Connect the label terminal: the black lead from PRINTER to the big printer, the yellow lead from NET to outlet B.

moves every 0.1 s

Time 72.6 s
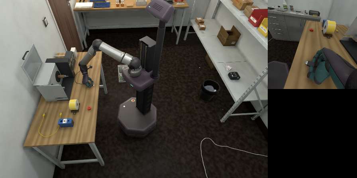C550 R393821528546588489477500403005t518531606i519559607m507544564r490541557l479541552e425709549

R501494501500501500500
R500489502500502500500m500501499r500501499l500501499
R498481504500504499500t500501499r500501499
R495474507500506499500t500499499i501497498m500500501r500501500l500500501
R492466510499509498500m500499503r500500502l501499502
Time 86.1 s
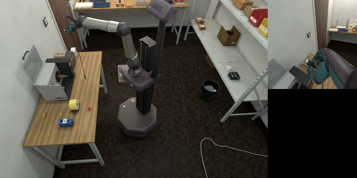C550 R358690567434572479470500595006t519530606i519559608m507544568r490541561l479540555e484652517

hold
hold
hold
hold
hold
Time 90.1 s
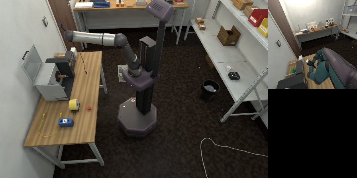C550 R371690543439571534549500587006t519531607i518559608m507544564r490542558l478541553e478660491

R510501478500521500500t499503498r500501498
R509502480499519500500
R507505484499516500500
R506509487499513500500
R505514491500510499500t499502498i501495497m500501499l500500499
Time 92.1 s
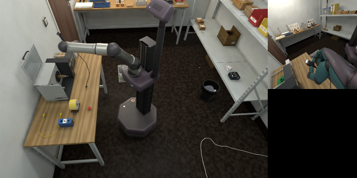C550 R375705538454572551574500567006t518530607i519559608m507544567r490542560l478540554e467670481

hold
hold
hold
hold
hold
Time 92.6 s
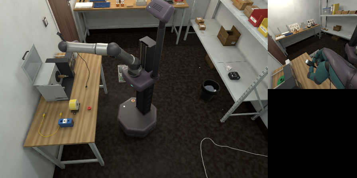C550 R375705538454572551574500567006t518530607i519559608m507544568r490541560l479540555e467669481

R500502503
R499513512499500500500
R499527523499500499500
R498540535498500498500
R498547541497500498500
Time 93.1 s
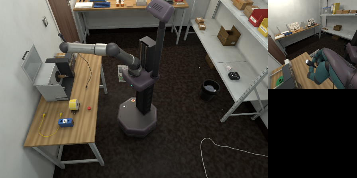C550 R375710542454573551574500567006t518530607i519559608m507544568r490541560l479540555e465670481

R497551545497500497500
R497552546497499497500i500496498m500500499e476509512
R497552546496499497500t500502499i500495498r500501499l500500499
R497552546496497497500m500501498r500501498
R497553545495496496500t500503498i501494497m500501498l500501498
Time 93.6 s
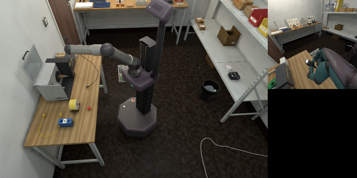C550 R372734562457577547574500568006t518531607i518559608m507544567r490542559l479540554e455674486

R496554544494493495500m500500497r500501498l500501498
R495554544493490493500m500500497r500501498
R494555543492488492500m500501498r500501498l500501498
R493555542491485490500
R493556541491483489500
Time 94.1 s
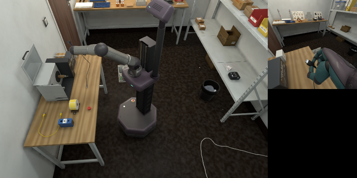C550 R369757579460586533564499577006t518531607i518559608m507545563r490543557l478542551e443680496

R492556540491481488500
R492557539491480487500e474517548
R491556536492480486500e475521549
R492557534493480485500
R493556530494481485500
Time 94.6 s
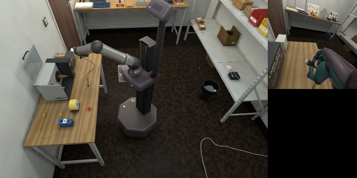C550 R366782594472595513540499591006t518531607i518559608m507545563r490543556l478542551e431688514

R495556527495481484500
R496556522496482484500
R497555519497483484500
R498550514499485485500
R499542511500487487500
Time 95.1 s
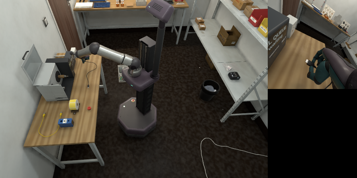C550 R364803603491600504518498598006t518531607i518559608m507545563r490543556l478542551e423704529

R500532507500489490500
R501524506500492493500i501495497
R501514503t500500499i501496498m500499501r500500501l501499501
Rm500499502r500499502l501499502
Rm500499503r500499503l501499503
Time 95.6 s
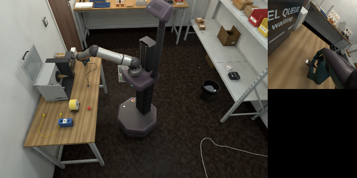C550 R364815606504600503505497600006t519530607i518558608m507544564r490543557l479541552e420712532

Rt499501499m500500503
hold
hold
hold
hold
R502499499
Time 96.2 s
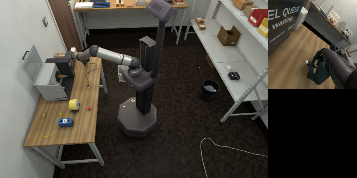C550 R364815606504600503505497600006t518530607i519558608m507544567r490542560l479541554e420712532

hold
hold
hold
R501503500500505502500
R502508500501511503500
R502512500501516505500
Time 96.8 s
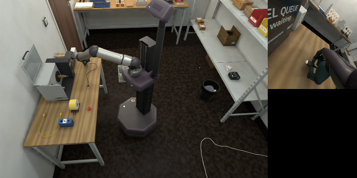C550 R364817605502600503509497599006t518530607i519558608m507544567r490542560l479541554e420713532

R503513501501517505500
R502509501501512504500
hold
hold
hold
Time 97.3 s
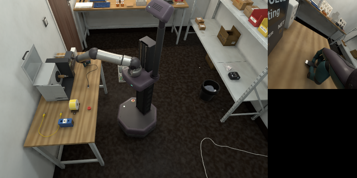C550 R365820606498600504525496597006t518530607i519558608m507544567r490542560l479541554e418718531

hold
Ri500498499
Rt499500500i500499500
Rt500498500i500502500
Rt500495500i500504500
Rt500492500i499511499m500500502r500499502l500499501
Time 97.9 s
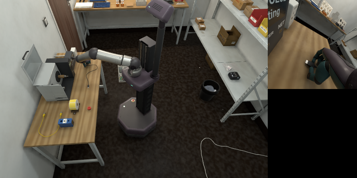C550 R365820606498600505525496597010t518528607i518560608m507544567r490542560l479541554e418718531

Rt500495500m500499504r500500502l500498503
Rt499500500i499506500m500499505r499500503l500499504
Rt500502500m500500504r500500502l500500504
Ri500499500m500500503r500500502l500500502
Ri500499500r500500502l500500502
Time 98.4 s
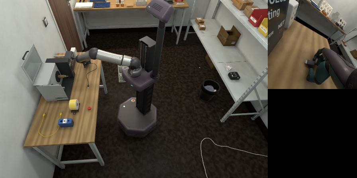C550 R365820606498600504525496597017t517525607i517569608m507544573r490542563l478539559e418718531

hold
Rr500499501
Rr500499501
hold
Rr500499501
R501497500
R503488499500500503500
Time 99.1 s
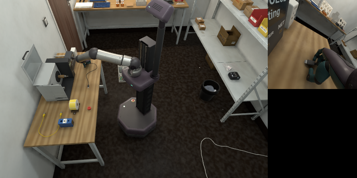C550 R365820606498600504525496597016t517525607i517569608m507543574r490540566l478539560e418718531

R505479499501499507500e506475494
R510476498503498516500
R515478496504497525500
R520483495505496532500
R521485495505496534500
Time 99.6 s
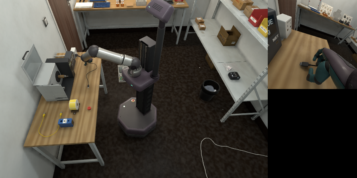C550 R368812605469595508522499598016t517525607i517569608m507543574r490540566l478539560e422706524

R516489496504497525500
hold
hold
hold
R501499500500500501500
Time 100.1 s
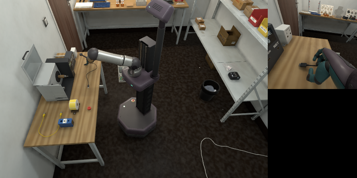C550 R370810604454588510520500598016t517525607i517569608m507543574r490540566l478539560e422706514

hold
hold
hold
R494507503498495490500
R487513506497491481500
R481517510496488475500
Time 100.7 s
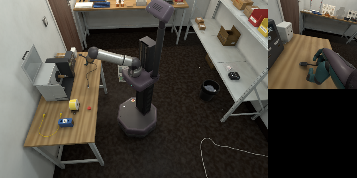C550 R369812605461592507516500599016t517525607i517569608m507543574r490540566l478539560e422705520

R481517509497488475500
R486515506498491481500
R492512503499494489500
R497510501499497495500
R499509501
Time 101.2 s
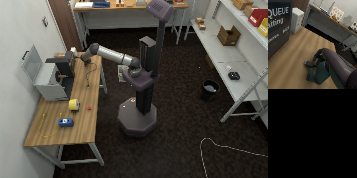C550 R364819607484599501504500600016t517525607i517569608m507543574r490540566l478539560e421708534

R499506500
hold
hold
hold
Rt500505500i500495500
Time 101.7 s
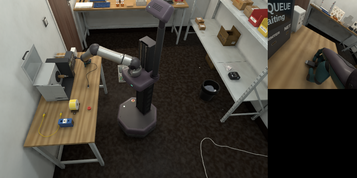C550 R363820607485599500504500600016t517525607i517569608m507543574r490540566l478539560e421710534

hold
Ri501495500
Rt500502500i501495500
Ri501495500
Rt500502500i500495500
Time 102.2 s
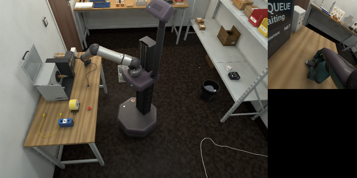C550 R363820607485599500504500600007t517530607i518561608m507543574r490540566l478539560e421710534

Rt500503500i500499500
Rt500501499i500498499l501500499
Rt501503497i501496497m500500497r500500497l501500497
Ri501495497
Rt500504498i501494497m500500497r500500497l501500497
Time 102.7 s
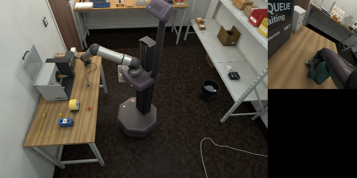C550 R363820607485599500504500600005t518532606i518560608m507544571r490540564l479539557e421710534

Ri501494498m500500497r500500497l501500497
Rm500500497r500500497
Rm500500497r500500497l500500498
Rm500500497r500500497l500500498
hold
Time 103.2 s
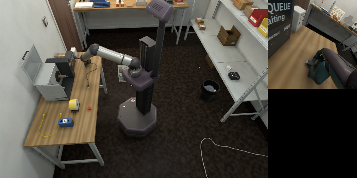C550 R363820607485599500504500600004t518533606i518560608m507544567r490540560l479539554e421710534

Rm500500497r500501498l500501498
R501495500500500501500
R501488500500499504500
R501482499501497510500m500501498r499501499l500501499
R501481498501495516500
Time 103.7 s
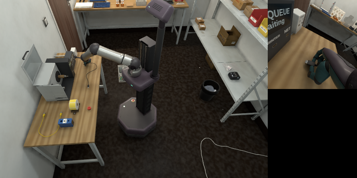C550 R363818607482598500503500600004t518533606i518560608m507544564r491540557l479540552e422707533

R500483497500493522500
R500485497499492524500r500502499l500501499
R500488498499493521500
R500492499500495514500
hold
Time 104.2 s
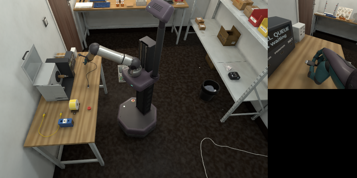C550 R362812606454589497493500600005t518533606i518560608m507545563r490543556l478542551e423704528

hold
R502499500
hold
R499499499
R481497498501501498500
R462496496503502496500
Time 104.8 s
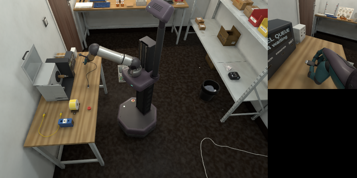C550 R360811606453588497492500600005t518533606i518560608m507545563r490543556l478542550e422705528

R452495495504503496500
R454496495503503497500
R463497496502502498500
R472498497
R483498499
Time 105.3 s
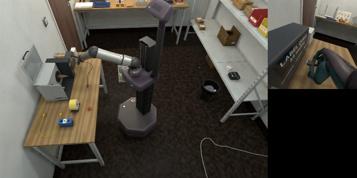C550 R343811604457590501495496600005t518533606i518560608m507545563r490543556l478542550e420712528

hold
hold
hold
hold
hold
R497499499
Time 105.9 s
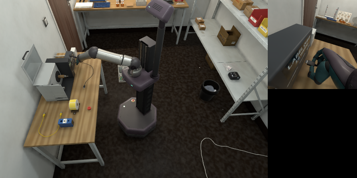C550 R340810604457590502495496600005t518533606i518560608m507545563r490543556l478542550e419713529

R492499499
R489500498e499505507
R490500499
R494499499
hold
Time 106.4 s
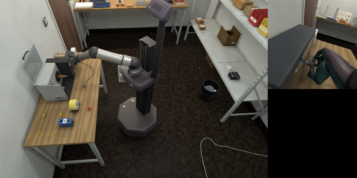C550 R337811604457590502495496600004t517533606i518560608m507545563r490543556l478542550e419715531

hold
R499499499
hold
hold
hold
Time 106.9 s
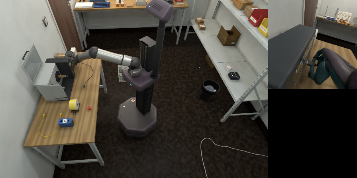C550 R337811604457590502495496600004t517533606i518560608m507545563r490543556l478542550e419715531

R497498498t502508496i502489494m500500502r500500501l501499501
R496497497t503515492i504483489l501499502
R494497496t503519489i504480486m500500501l500500501
R493497496t504519489m500500499
R493497496t504520489i504480488r500500499
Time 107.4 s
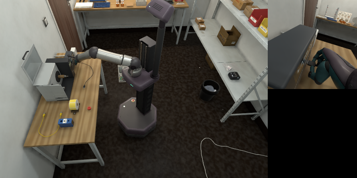C550 R336811604457590502496496600003t516533606i519559607m507545564r490543557l478542552e419715531

Rl500500499
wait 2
R492497496
R490497496
R488496495
R487496495
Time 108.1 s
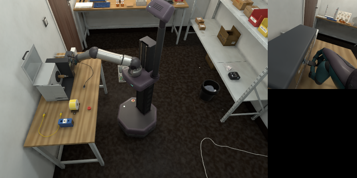C550 R336811604457590502496496600003t515534606i518559608m507545563r490542556l478542551e419716531

hold
hold
hold
R488496494
R486496494
R485496493
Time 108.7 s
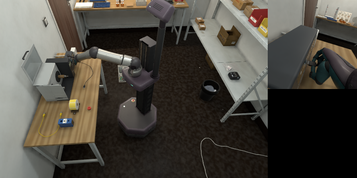C550 R335810604457590502496496600002t513535605i518559608m507545563r490542556l478542551e419716532

R486497493
hold
hold
hold
R495497496
R501498499
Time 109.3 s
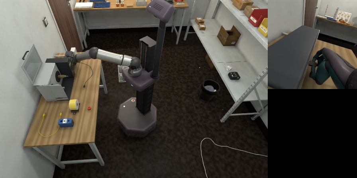C550 R334810603457590502497496600002t513535605i518559608m507545563r490542556l478542551e418717532

R503499500
R503499500
hold
hold
R498498497
R495497496
